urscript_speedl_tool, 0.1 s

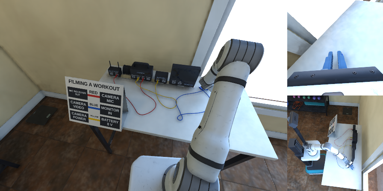R 494 632 668, 51 64 57, 56 25 -79, 13. Base. Camera 1521, 0 75 66, 100 0 0

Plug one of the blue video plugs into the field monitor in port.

speedl(in_tool([0.010, 0.020, -0.008, 0.00, 0.00, 0.00]), a=5)
rq_move(224)
set_base([0.000, 0.000, 0.00])
